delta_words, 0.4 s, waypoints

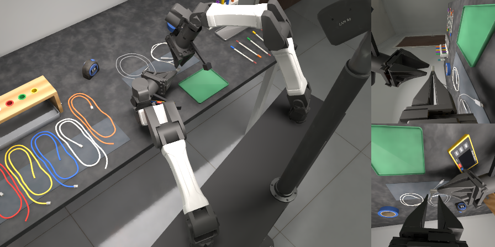R 33 985 995, -34 92 20, -78 -16 -61, 24. L 16 1010 974, 48 -5 88, 7 100 2, 2. Camera 1126, 5 81 59, 100 -6 0

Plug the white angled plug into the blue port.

R right 11 down 2 away 8 tipnear 14 tipleft 17 L right 0 close 2
